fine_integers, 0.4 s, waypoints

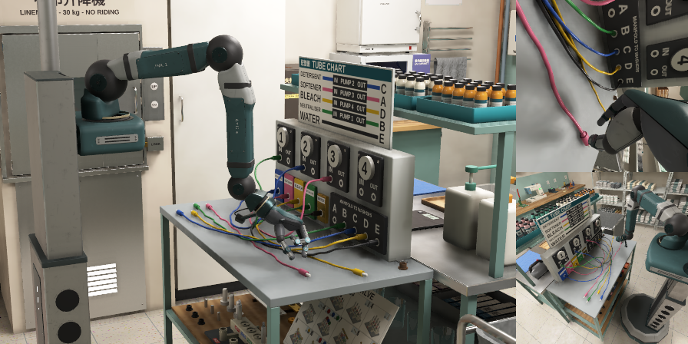R 481 -331 49, 2 -60 -80, 100 3 0, 11, tips 15 28 124, 15 65 125, 6 44 74. Camera -392 -2022 707, 40 89 -22, 91 -41 0
48104,-33084,4911,18203,18814,-6000,1090,1499,2828,12444,1501,6474,12528,647,4361,7392

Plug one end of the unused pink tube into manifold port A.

48069,-35801,945,18639,18510,-6145,1081,1530,2775,12405,1489,6458,12526,641,4354,7379
